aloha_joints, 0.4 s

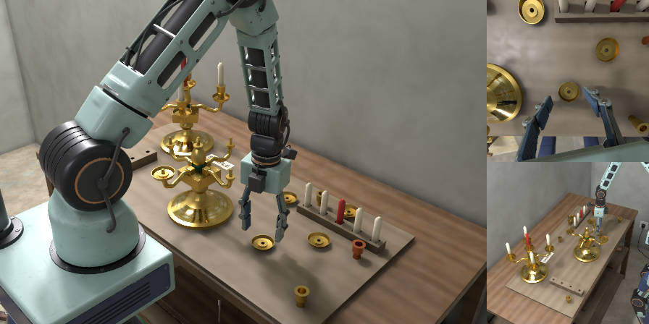R joints 9 42 12 119 -22 21 5, 444 12 867, 0 1 -100, 27 -96 -1, 74. Torso joints 441. Base. Camera -275 -616 1613, 62 60 -51, 70 -71 1
[0.164, 0.732, 0.218, 2.077, -0.387, 0.366, 0.095, 0.54, 0.441, 0.000, 0.000, 0.000]

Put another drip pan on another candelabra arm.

[0.125, 0.795, 0.173, 2.062, -0.407, 0.314, 0.117, 0.54, 0.441, 0.000, 0.000, 0.000]
